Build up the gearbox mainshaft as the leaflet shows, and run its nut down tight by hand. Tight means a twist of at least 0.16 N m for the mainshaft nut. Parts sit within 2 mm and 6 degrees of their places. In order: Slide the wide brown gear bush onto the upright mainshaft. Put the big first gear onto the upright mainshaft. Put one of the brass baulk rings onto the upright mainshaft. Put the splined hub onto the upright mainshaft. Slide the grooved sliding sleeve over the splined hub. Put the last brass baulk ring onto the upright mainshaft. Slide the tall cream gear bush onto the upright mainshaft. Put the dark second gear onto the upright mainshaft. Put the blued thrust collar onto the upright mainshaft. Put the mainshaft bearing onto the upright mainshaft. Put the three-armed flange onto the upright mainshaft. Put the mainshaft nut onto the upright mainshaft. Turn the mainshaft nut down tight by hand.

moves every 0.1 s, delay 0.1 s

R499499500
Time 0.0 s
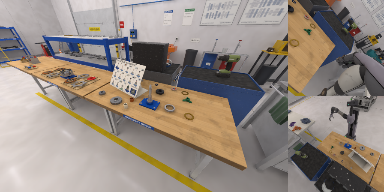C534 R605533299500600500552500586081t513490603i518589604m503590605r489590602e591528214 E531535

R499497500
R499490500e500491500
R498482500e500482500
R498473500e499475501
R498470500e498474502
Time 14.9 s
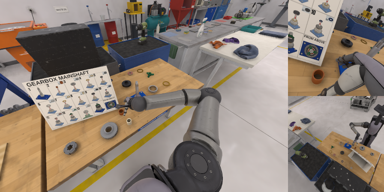C548 R472620337455589496491500600081t513490603i518589604m503590605r489590602e570572315 E465548

Rr500496501
Ri501500500m501500500r500476499
Ri502500500r501449481
Rm502500500r502450459
Rr503470459
Rr502492471
hold
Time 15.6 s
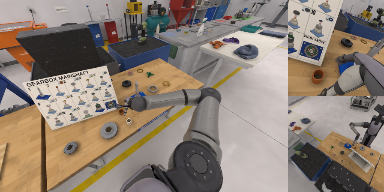C548 R472620337455589496491500600081t513490603i520589604m505590605r492534568e570572315 E465548

Rr500499495
R496502500500502500500t500506501i500491501m500493500
R487508502500507500500t500512501i500485501m500488500
R479516503500511500500m500488500r500500499
R475523503500513501500t500512500i500490500m500488500e464516516
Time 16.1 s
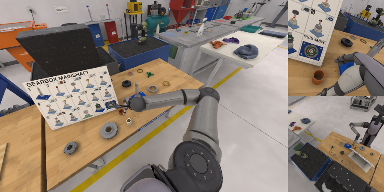C548 R471621338455589497494500600075t513495604i520581606m505584605r492533556e567573317 E465548

R479526503501512501500t500505500i500495500m500495500e468518512
R487525501t500506500m500495500e479514507
R494522500t500504500m500499500
R499518499500501500500t500512500i500496500m500495500r500501498
R500514499t500503500i500499500m500498500r500501500
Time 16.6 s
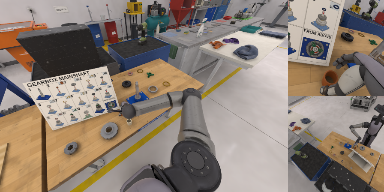C548 R464633339454589504508500600053t513506604i520571605m505573605r492533556e555579322 E465548

Rt500499500
R499503499r500500501
Ri500501500
Rt500505500i500495500m500495500
Rt500505500
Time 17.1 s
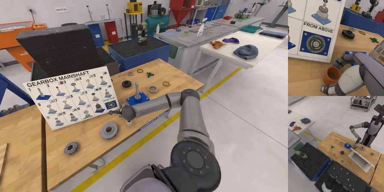C548 R464636339454589504509500600050t513508604i520570605m505571605r492534555e555581322 E465548

Rt500505500m500495500
Rt500504500i500495500m500495500
Rt500504500i500495500m500495500
Rt500504500i500495500m500495500
Rt500504500i500495500m500495500
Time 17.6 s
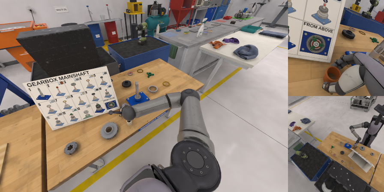C548 R464636339454589504509500600036t513515605i520562605m505563605r492534555e555581322 E465548

Rt500501500i500495500m500499500
Rt500502499i500499499m500498499
Rt501513498i500495499m500494498r500500499
Rt502522494i499491497m500490496r500500497
Rt501519495i499492498m500492497
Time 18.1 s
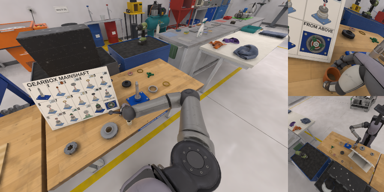C548 R464636339454589504509500600030t513518604i520559605m505560605r492534554e555581322 E465548

Ri499491498m500490497
Rr500500498
Rt501517496r500500498
Rm499490497r500500498
hold
Rt502518496r500500498
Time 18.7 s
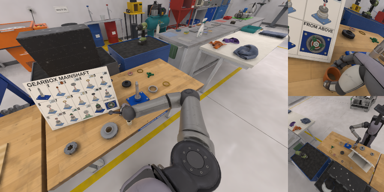C548 R464636339454589504509500600029t513518604i520558605m506560605r492534551e555581322 E465548

R500495499
R500486499
R501475500r500501498
R504465501500498500500
R510457503500496500500t501521495i499490498m500490497
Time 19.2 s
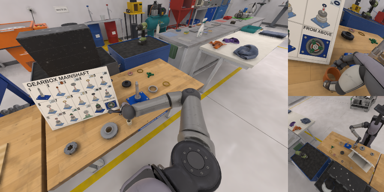C548 R464631339454589504509500600029t513517604i520558605m505560605r492535548e556578322 E465548

R521453505500493500500t502523493i498489497m500489496r500501499
R531450509500490500500t502526492i498488497m500487496
R538451511500489500500
R541453513500488500500t502525492i499487496
R542455514501488500500
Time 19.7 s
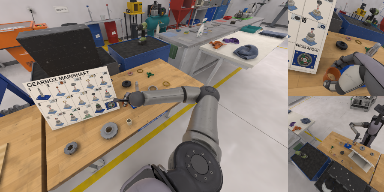C548 R474612343454589499498500600029t513518604i519558605m505560605r492536547e570571315 E465548

R542456517501488500500
R543458520500488500500
R541461526500487500500
R536464534500487500500
R527471540500487500500
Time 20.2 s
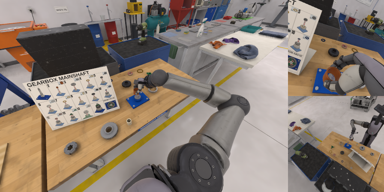C548 R493593351455589491479500598028t513518604i520558605m505560605r492536547e586569301 E465548

R515482543500490499500
R504493539501493499500
R497500531
R495502520
R496501510
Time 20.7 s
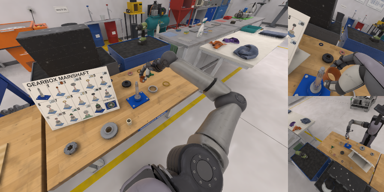C548 R500586369457589484465500594028t513518604i521558605m505560605r492536547e581567306 E465548

R498500503500500500500
hold
hold
hold
hold
R488501498502500497500
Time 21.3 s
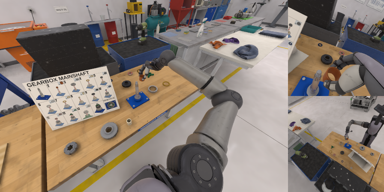C548 R499586371457589484465500594028t513518604i521558605m505560605r492536547e580567307 E465548

R478502497503500494500
R473503496504500492500
R476504496503500493500e485499513
R484507497502500495500e490501508
R492511498e496504504
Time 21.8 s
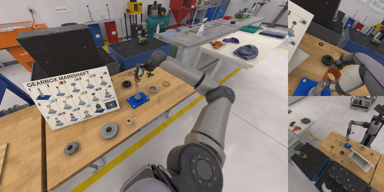C548 R491588370465593488465499594028t513518604i521558605m505560605r492536547e576566311 E465548

R497519499
R499527499
R500534499
R500536499
R499537499
